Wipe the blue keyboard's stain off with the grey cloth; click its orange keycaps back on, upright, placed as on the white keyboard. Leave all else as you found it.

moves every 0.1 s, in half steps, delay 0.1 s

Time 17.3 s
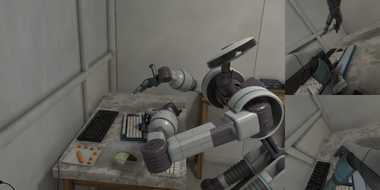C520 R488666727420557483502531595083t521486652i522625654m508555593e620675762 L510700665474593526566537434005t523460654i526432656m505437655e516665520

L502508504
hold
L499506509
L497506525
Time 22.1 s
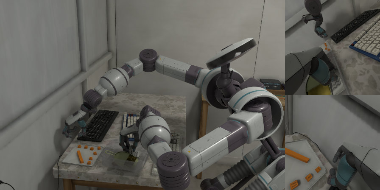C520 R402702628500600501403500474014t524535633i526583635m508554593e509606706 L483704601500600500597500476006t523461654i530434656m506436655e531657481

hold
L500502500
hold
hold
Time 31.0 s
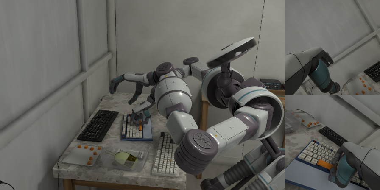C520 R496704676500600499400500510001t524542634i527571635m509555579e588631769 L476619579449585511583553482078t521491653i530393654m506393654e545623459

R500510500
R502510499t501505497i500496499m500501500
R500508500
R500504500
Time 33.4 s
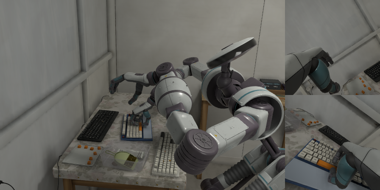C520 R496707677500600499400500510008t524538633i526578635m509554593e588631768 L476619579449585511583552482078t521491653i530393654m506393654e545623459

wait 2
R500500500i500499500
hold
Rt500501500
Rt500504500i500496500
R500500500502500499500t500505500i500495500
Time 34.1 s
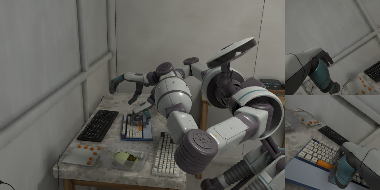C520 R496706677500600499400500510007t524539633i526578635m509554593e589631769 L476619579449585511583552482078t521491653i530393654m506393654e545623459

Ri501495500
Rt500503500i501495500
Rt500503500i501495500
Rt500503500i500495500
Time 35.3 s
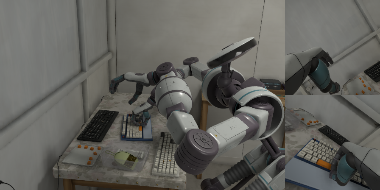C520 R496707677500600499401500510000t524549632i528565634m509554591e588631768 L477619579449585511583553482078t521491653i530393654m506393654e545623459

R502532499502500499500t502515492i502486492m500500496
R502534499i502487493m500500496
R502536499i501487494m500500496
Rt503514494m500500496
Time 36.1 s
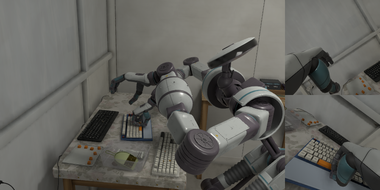C520 R496708677498600499400498510000t523549631i529563632m509555581e588631768 L477619579449585512583553482078t521491653i530393654m506393654e545623459

R493492492t502505498i500497499m500500503
R485480478500500506500t501492501i498511501m500499509
R468460448499498520500t501485503i497518501m500500511
R449442422499498530500t501485504m500500509
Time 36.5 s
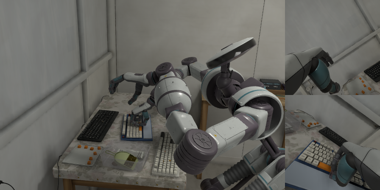C520 R493705674496600499401496510000t524547632i528568634m509554586e586631768 L476619579449585511583552482078t521491653i530393654m506393654e545623459

R435446403499496535500t500490501i498510501m500501504
R426462396496496534500t500497499m500500502e374474450
R422476393497496529500i500502500e363482435
R421482392497498525500
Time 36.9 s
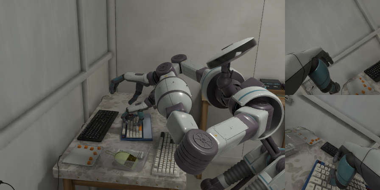C520 R479695655473596497404474508013t524534634i526582635m509554592e566625761 L476619579449585511583552482078t521491653i530393654m506393654e545623459

R421488390499498518500
R419492390500496511500
R416498389501496502500
R416504389501496493500e392484393
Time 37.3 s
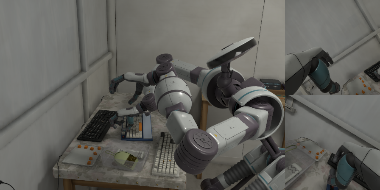C520 R462693633464593496407464506013t524535634i526583635m509554593e538621744 L476619579449585511583552482078t521491653i530393654m506393654e545623459

R414508390503498486500 Le500502500
R413514391504498479500e407480382
R413526393505496470500e415478375
R411524393504496468500e426478377
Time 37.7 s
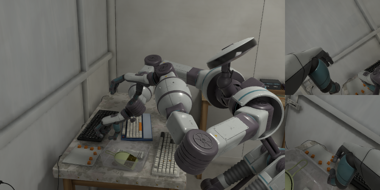C520 R446696610475597498403475504013t524535633i526583635m509554593e517618722 L477620579449585511583552482078t521491653i530393654m506393654e545624459

R422544402504496466500e436508384
R435558419503498471500e448542398
R455556447501498480500e470580443
R478546477499500492500e489600483
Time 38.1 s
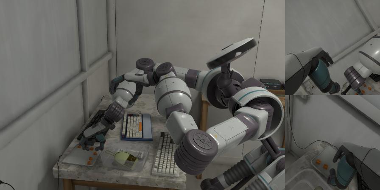C520 R432704591498600500400498501013t524535633i526583635m509554593e503618698 L476619579449585511583552482078t521491653i530393654m506393654e545623459

R496534500499500498500e500578504
Re503534507
hold
hold
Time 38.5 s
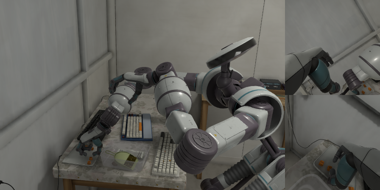C520 R430709590500600500400500501013t524535633i526583635m509554593e502632695 L476619579449585511583552482078t521491653i530393654m506393654e545623459

hold
hold
R499502503
R501502502
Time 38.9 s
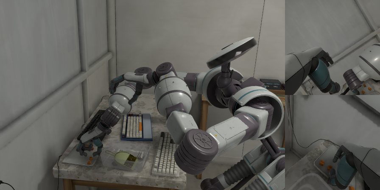C520 R430709590500600500400500501013t524535633i526583635m509554593e502632695 L476619579449585511583552482078t521491653i530393654m506393654e545623459

R501502502
R500502500
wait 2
R500508496t500501500e500522500
R501516493t500505500i500496501e502546499
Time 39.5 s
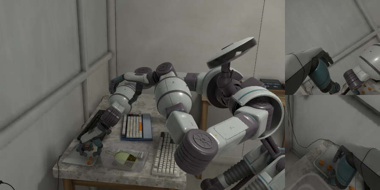C520 R430709590500600500400500501013t524535633i526583635m509554593e502632695 L476619579449585511583552482078t521491653i530393654m506393654e545623459

Re502542499
Ri500495500
Ri501494500
Ri501494500
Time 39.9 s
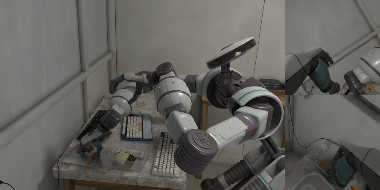C520 R430712590500600500400500501007t524539634i526579636m509554593e502638695 L476619579449585511583552482078t521491653i530393654m506393654e545623459

Rt500501500i501495500
R500502500t500503500i501494500
Rt500504500i500495500
Rt500504500i500495500
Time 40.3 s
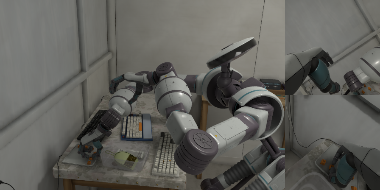C520 R430712589500600500400500501002t524540634i527572636m509554593e502638695 L476619579449585511583552482078t521491653i530393654m506393654e545623459

Rt500501499i500499499
Rt501503497i501497497m500500498
Rt501504497i501495497m500499496
Ri501496498
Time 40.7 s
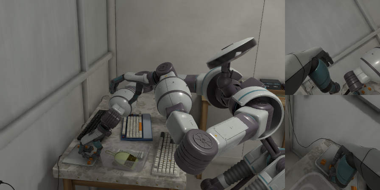C520 R431712589500600500400500501001t524541634i527570636m509554592e502639695 L476619579449585511583553482078t521491653i530393654m506393654e545623459

Rt501505498i501495498m500500496
Rm500500496
Rt500505498m500500496
R499498498m500500496e499504498
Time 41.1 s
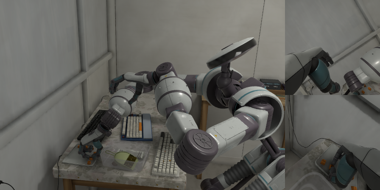C520 R430712590500600500400500501001t524541633i527570636m509554587e502639695 L476619579449585511583552482078t521491653i530393654m506393654e545623459

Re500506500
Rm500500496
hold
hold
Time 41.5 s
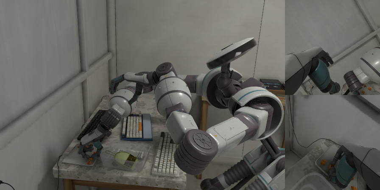C520 R430711589500600500400500501001t524541633i527570636m509554583e502639695 L476619579449585511583552482078t521491653i530393654m506393654e545623459

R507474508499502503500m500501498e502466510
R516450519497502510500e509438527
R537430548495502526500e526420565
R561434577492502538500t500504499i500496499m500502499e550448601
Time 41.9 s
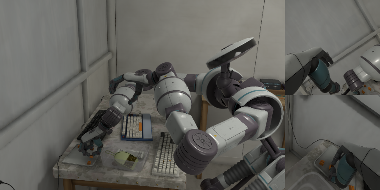C520 R431707591497600499400497502000t524542633i528568635m509554580e503633698 L476619579449585512583552482078t521491653i530393654m506393654e545623459

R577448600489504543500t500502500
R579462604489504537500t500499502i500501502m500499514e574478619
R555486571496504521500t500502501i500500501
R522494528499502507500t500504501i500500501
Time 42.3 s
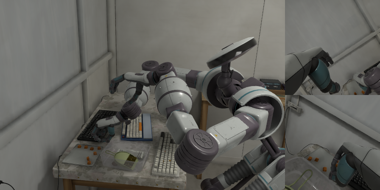C520 R444696608470595493405470505000t524546632i528565635m509555581e515626720 L477619579449585512583553482078t521491653i530393654m506393654e545623459

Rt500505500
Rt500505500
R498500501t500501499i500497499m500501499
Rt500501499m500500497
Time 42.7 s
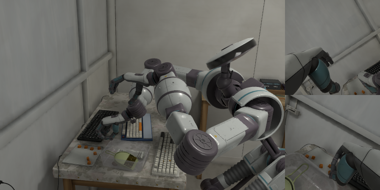C520 R447695611467594493406467506000t524549634i528566636m509554593e517625723 L476619579449585512583552482078t521491653i530393654m506393654e545623459

R498500501502496499500i500497499
R492502501505486496500t501497499i500503499
R483502505510472494500t500491500i498511500m500500501
R473502507515456490500t500488502i498515500m500500503
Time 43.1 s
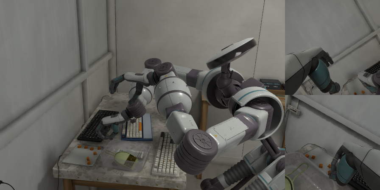C520 R446695611468595493405468502000t524548633i528565636m509554590e518624724 L476619579449585511583552482078t521491653i530393654m506393654e545623459

R467502509517444484500t500490500
R463502511517436482500
R463502511513436484500t500498499e512456508
R467502509509444485500e503450490
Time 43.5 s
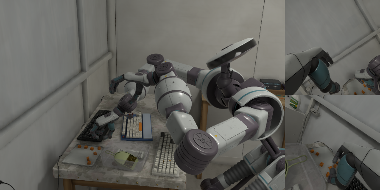C520 R441696613479598496409479465010t524536633i526580636m509554593e521616727 L476619579449585511583553482078t521491653i530393654m506393654e545623459

R471502508506452487500e492444475
R474502506504458490500
R474504506504462490500
R476504505504464490500
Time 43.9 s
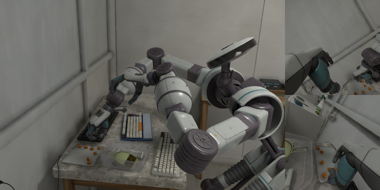C520 R435697615489599496425489435011t524536633i526580636m509554593e521606724 L476619579449585511583552482078t521491653i530393654m506393654e545623459

R476504505503464490500
R478508505502462488500
R474510506501456487500
R472512505501452487500
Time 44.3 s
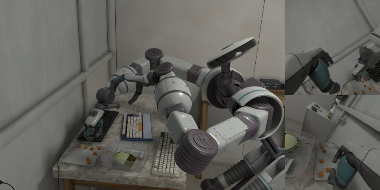C520 R431698616497600497443496418011t524536633i526580636m509554593e517609720 L477619579449585511583553482078t521491653i530393654m506393654e545623459

R470520506500448485500
R472528505498444486500
R478530505497450486500
R486528503497462488500
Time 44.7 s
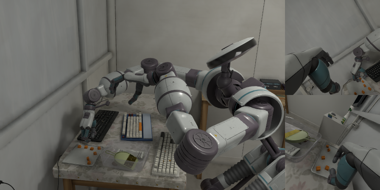C520 R426701617508600498475500403011t524536633i526580636m509554593e510624712 L476619579449585511583553482078t521491653i530393654m506393654e545623459

R494518500500478494500
R498510501501490497500
R500500500
hold
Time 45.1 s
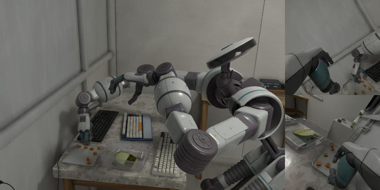C520 R424705617514599498494499400011t524536633i526580636m509554593e506630704 L476619579449585511583552482078t521491653i530393654m506393654e545623459

hold
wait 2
R498500501
hold
hold
